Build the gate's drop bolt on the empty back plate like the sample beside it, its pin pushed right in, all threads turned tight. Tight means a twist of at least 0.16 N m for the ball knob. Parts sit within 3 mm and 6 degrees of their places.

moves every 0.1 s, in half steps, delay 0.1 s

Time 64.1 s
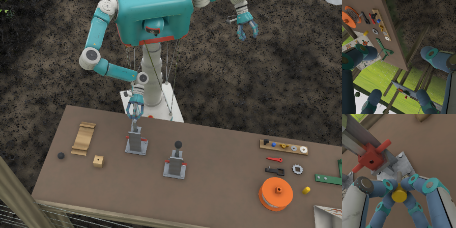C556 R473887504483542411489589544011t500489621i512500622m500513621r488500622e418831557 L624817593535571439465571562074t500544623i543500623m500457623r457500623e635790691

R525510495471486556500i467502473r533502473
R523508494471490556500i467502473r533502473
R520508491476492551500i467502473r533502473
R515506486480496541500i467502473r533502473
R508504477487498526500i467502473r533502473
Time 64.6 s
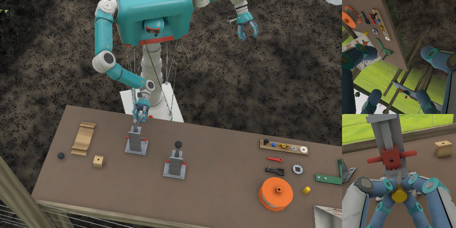C556 R480889502482508402441579517011t500489621i512500622m500513621r488500622e435835557 L625817593535571439465571562074t500544623i543500623m500457623r457500623e635790691

R501504472494498513500i467502473r533502473
R497502473497500506500i467502473r533502473
R497500483500500502500i467502473r533502473
R497498493i467502473r533502473
Ri467502473r533502473
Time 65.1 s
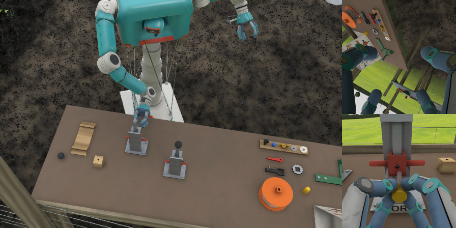C556 R481890495483499401430571511011t500489621i512500622m500513621r488500622e440838559 L624817593535571439465571562074t500544623i543500623m500457623r457500623e635790691

R500498500i467502473r533502473
Ri467502473r533502473
R500498502i467502473r533502473
Ri467502473r533502473
R500494500i467502473r533502473
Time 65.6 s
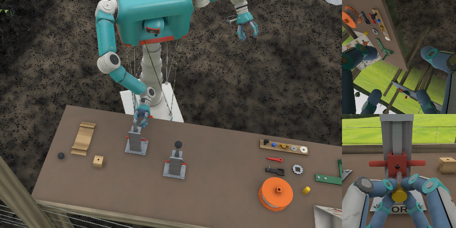C556 R481890495483499401430571512011t500489621i512500622m500513621r488500622e439838559 L625817593535571439465571562074t500544623i543500623m500457623r457500623e635790691

R503492496i467502473r533502473
R503490494500498500500i467502473r533502473
R503492494502498500500i467502473r533502473
R499492492i467502473r533502473
R498494489i467502473r533502473
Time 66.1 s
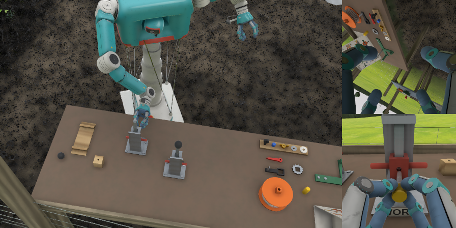C556 R481889494484500401430571511011t500489621i512500622m500513621r488500622e439837558 L625817593535571439465571562074t500544623i543500623m500457623r457500623e635790691

R498496489i467502473r533502473
R499496492t500521486i467502473r533502473
R499496492i467502473r533502473
R498496491i467502473r533502473
R498496489i467502473r533502473
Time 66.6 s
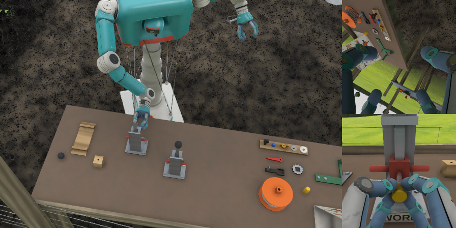C556 R481888491484500401430570512011t500488621i512500622m500513621r488500622e439837558 L625817593535571439465571562074t500544623i543500623m500457623r457500623e635790691

R498496489i467502473r532502473
R498498491t500520486i467502473r532502474
R498498491i468502473m500468475r532502474
R500496490i468502474r532502474
R500496490i468502474r532502474
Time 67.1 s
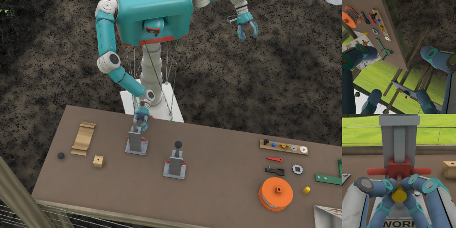C556 R480888488484500401430570512011t500488621i512500622m500513621r488500622e440837558 L625817593535571439465571562074t500544623i543500623m500457623r457500623e635790691

R498498491i468502474r532502474
R498498491i468502473r532502474
R498496489i468502473r532502474
R498496489i468502474r532502474
R498496491i468502474r532502474
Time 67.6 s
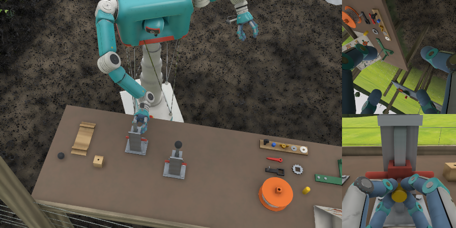C556 R480888485484500401430570512011t500488621i512500622m500513621r488500622e440838559 L625817593535571439465571562074t500544623i543500623m500457623r457500623e635790691

R498496491i468502474r532502474
R500496490i468502474r532502474
R500496490i468502474r532502474
R498496491i468502474r532502474
R499496494i468502474r532502474
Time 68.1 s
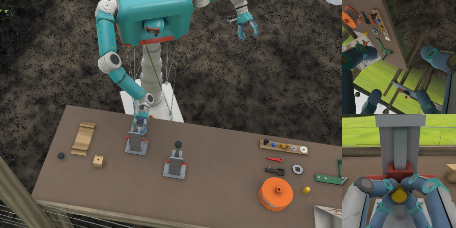C556 R479888482484500401430570512011t500488621i512500622m500513621r488500622e441838559 L624817593535571439465571562074t500544623i543500623m500457623r457500623e635790691

R499496494i468502474r532502474
Ri468502473r532502473
R500498500i467502473r532502473
Ri467502473m500468474r532503473
Ri467503473r532503474
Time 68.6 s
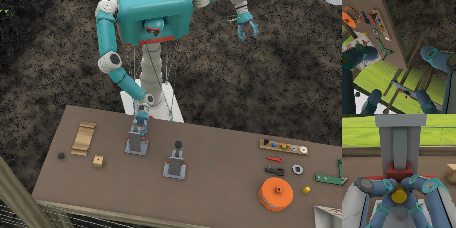C556 R479888482484500401430570512011t500488621i512500622m500513621r488500622e441838559 L624817593535571439465571562074t500544623i543500623m500457623r457500623e635790691

R500496500i467503473r532503474
Ri467503473r532503474
Ri467503473r532503473
Rt500515491i475502483m500476484r525502483
Rt500505497i492501496m500492496r508501496
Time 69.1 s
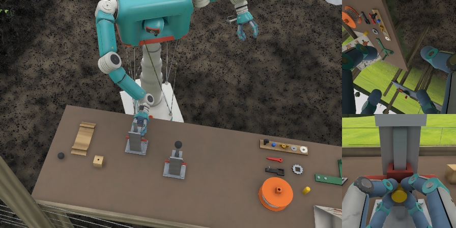C556 R479888482484500401430570512011t500488621i512500622m500513621r488500622e441838559 L624817593535571439465571562074t500544623i543500623m500457623r457500623e635790691

Rt500499500i501500500m500501500r499500500
Rt500498500i502500500m500502500r498500500
Rt500497500i503500500m500503500r497500500
Rt500497500
Rr498500500
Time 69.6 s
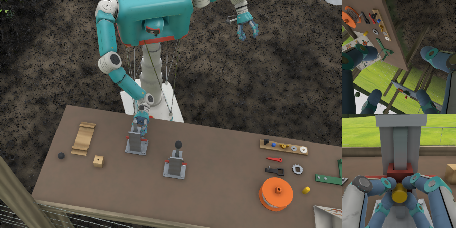C556 R480888482484500401430570512017t500486621i515500622m500516622r485500622e441838559 L625817593535571439465571562074t500544623i543500623m500457623r457500623e635790691

Rt500499500
hold
hold
hold
hold
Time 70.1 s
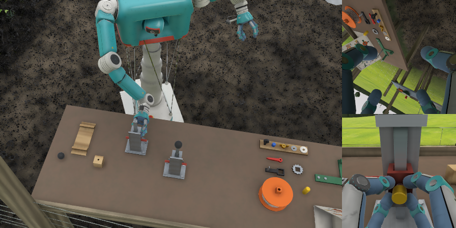C556 R480888481484500401430570512020t500484621i516500622m500518622r483500622e441838559 L625817593535571439465571562074t500544623i543500623m500457623r457500623e635790691

hold
hold
hold
hold
hold
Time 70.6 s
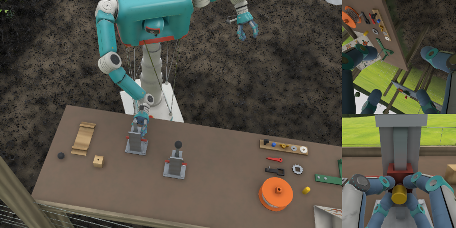C556 R480888481484500401430570512020t500484621i516500622m500518622r483500622e441838559 L625817593535571439465571562074t500544623i543500623m500457623r457500623e635790691

Rt500499500i503500500m500502500r498500500
Rt500493501i508500501m500507501r493500501
Rt500492502i508500501m500507501r492500501
Rt500493502i507500501m500506501
Rt500496501m500504501
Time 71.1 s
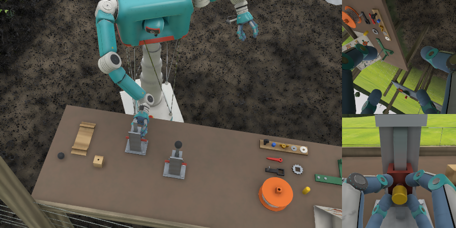C556 R480888481484500401430570512029t500479622i522500623m500521622r479500623e441838559 L625817593535571439465571562074t500544623i543500623m500457623r457500623e635790691

R498498502m500504501r496500500
Rm500505501
R499500504t500499500m500505501r496500501
R501500506m500505501r496500501
R503500519m500505501r496500501
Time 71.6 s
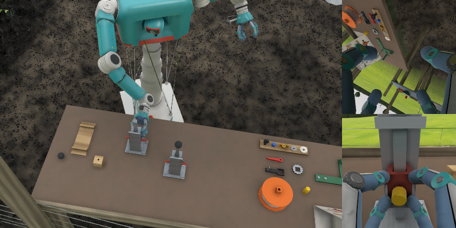C556 R479888481484500401430570511035t500475623i525500623m500524623r476500622e441838559 L625817593535571439465571562074t500544623i543500623m500457623r457500623e635790691

R502500535500500498500t500498500i502500500m500506501r494500501
R495496552504500491500t500493500i507500500m500507500r493500500
R482494564508500481500i507500500m500505500
R455490567515504464500r497500500
R429486564522508447500r499500500
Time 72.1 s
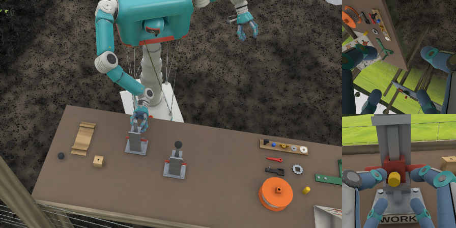C556 R478888492484505401435575514049t500469623i530500623m500532624r468500623e435836558 L625817593535571439465571562074t500544623i543500623m500457623r457500623e635790691

R410480557526512436500
R400474549530516428500
R395470540530522428500e360450533
R394468533531528430500e369448547
R396466524531532432500e375444560
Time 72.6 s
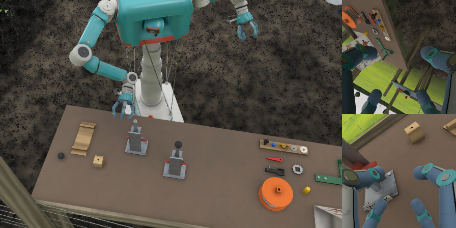C556 R454884506484538409490591540052t500468623i532500623m500533624r467500623e401825561 L624817593535571439465571562074t500544623i543500623m500457623r457500623e635790691

R393468517532536435500e388440569
R390470510534540439500
R389472506533546443500
R390476502534550447500
R390482500536552450500
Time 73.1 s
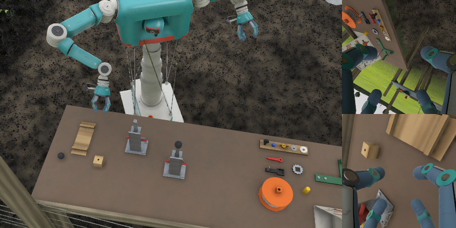C556 R426877511488571430556563554052t500468623i532500623m500533624r467500623e373810580 L624817593535571439465571562074t500544623i543500623m500457623r457500623e635790691

R397486497535552456500
R407492497531550463500
R429498499525540472500
R453502501517526483500
R477500502509514494500
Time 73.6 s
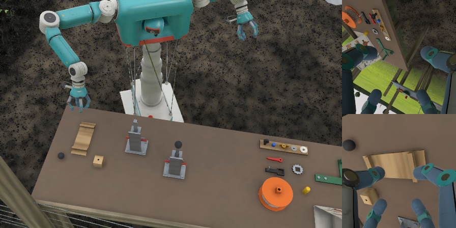C556 R400875511494591458593521531052t500468623i532500623m500533624r467500623e365803591 L624817593535571439466571562074t500544623i543500623m500457623r457500623e635790691

hold
R500496500500500500500
R500498500
hold
hold
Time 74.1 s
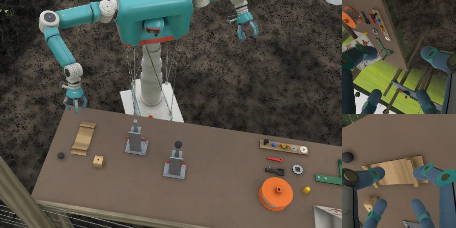C556 R397875511494592462595516526052t500468623i532500623m500533624r467500623e365803591 L624817593535571439465571562074t500544623i543500623m500457623r457500623e635790691

hold
B502500500
B510500500
B522500499
B534500498
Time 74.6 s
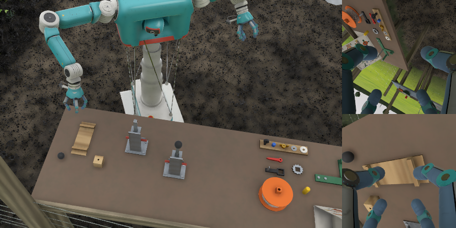C556 R397875510494592462595517526052t500468623i532500623m500533624r467500623e366803589 L625817592535570439466571561074t500544623i543500623m500457623r457500623e635790689

B545500497
B554500496
B560499495
B563499494
B563499497
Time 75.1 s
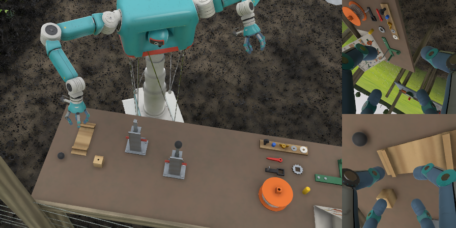C556 R403876486494592462595517526052t500468623i532500623m500533624r467500623e372803566 L631817566535571438466571562074t500544623i543500623m500457623r457500623e642790664

B559499499
B553499499
B545499500
B534499501
B521499502
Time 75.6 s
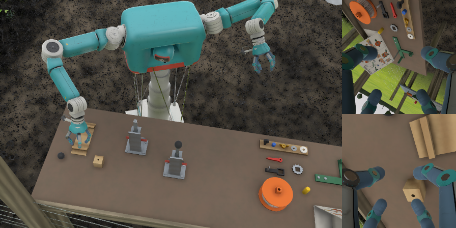C556 R408876459493592462596517524052t500468623i532500623m500533624r467500623e378803540 L638817535534571438467571563074t500544623i543500623m500457623r457500623e650790633

hold
hold
hold
hold
hold
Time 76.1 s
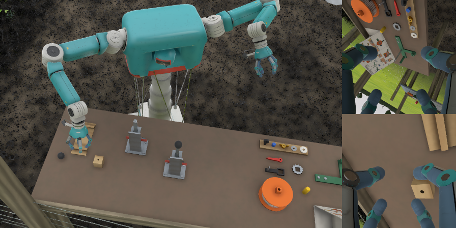C556 R410875454494592462596517524052t500468623i532500623m500533624r467500623e380803534 L639817531534571438467571562074t500544623i543500623m500457623r457500623e651790628

hold
hold
hold
hold
R487504502505508497500 B500500500
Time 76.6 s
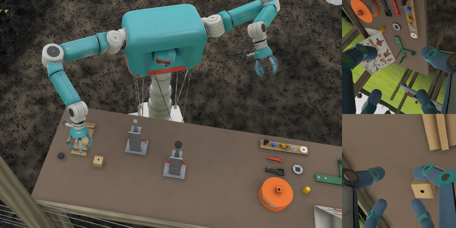C556 R410876454494592462596517524052t500468623i532500623m500533624r467500623e380803534 L639817531534571438467571562074t500544623i543500623m500457623r457500623e651790628

R473508505510516492500
R448518507519532487500
R427528509528546483500
R412538512532554481500
R408542512533558484500
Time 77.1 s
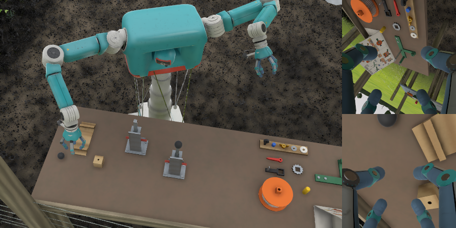C556 R400880455495597476600506504052t500468623i532500623m500533624r467500623e380805533 L639817531534571438467571562074t500544623i543500623m500457623r457500623e651790629

R423542510528550489500
R446540508522536492500
R469530504513520496500
R486518501
R496506501
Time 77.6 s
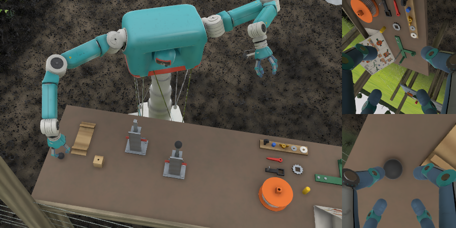C556 R382891458501600500594499466052t500468623i532500623m500533624r467500623e383813527 L639817531534571438467571562074t500544623i543500623m500457623r457500623e651790629

hold
hold
hold
R498508500
R494518499500502500500
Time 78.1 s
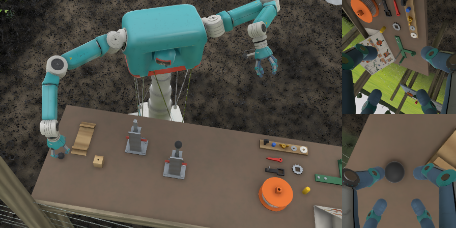C556 R382892458500600500594500466052t500468623i532500623m500533624r467500623e384814526 L639817531534571438467571562074t500544623i543500623m500457623r457500623e651790629

R492534499
R490542498
R494542499
R498534500t500501500i498500500m500498500r501500500
R500522502t500505499i493500498m500492498r507500498
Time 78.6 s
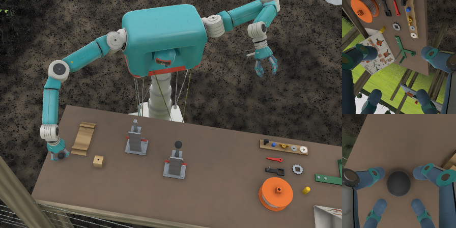C556 R380901457500600500594500465052t500468623i532500623m500533624r467500623e385819524 L639817531534571438467571562074t500544623i543500623m500457623r457500623e651790629

R498512500t500501500i499500500m500498500r501500500
R498504500t500501500r501500500
Ri502500501
hold
Rt500505500i495500500m500494500r505500500
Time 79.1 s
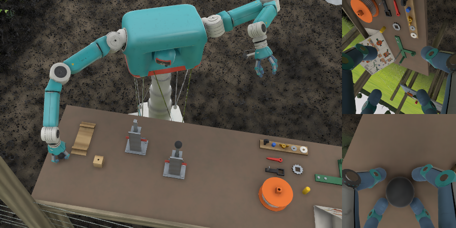C556 R380905457500600500594500465047t500470623i531500623m500530623r470500623e386822523 L639817531534571438467571562074t500544623i543500623m500457623r457500623e651790629

hold
Rt500505500i494500500
Rt500505500i495500500m500494500r505500500
Rt500505500i495500500r505500500
Rt500504499i494500498m500493498r505500499
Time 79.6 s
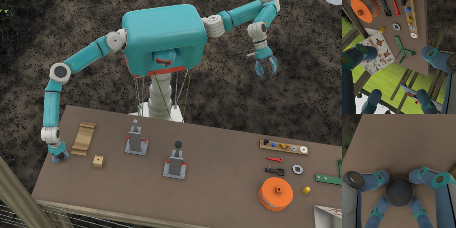C556 R380905457500600500594500465036t500475623i525500623m500524624r475500623e386822523 L639817531534571438467571562074t500544623i543500623m500457623r457500623e651790629

Rt500512495i482500492m500481491r517500492
Rt500516492i478500488m500476487r522500488
Rt500513494i482500491m500480490r519500491
Ri484500493m500482492r517500493
Ri484500493r517500493
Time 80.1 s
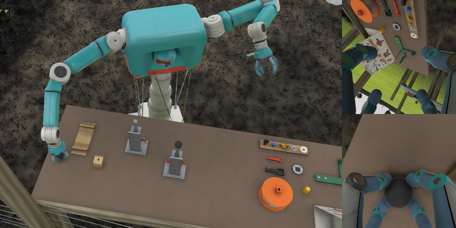C556 R380905457500600500594500465027t500479622i520500622m500520622r479500622e386822523 L639817531534571438467571562074t500544623i543500623m500457623r457500623e651790629

Ri483500492m500482491r517500492
hold
R500494502t500511495i484500493m500483492r516500493
R500486502i485500493e500486498
R502472502500498500500
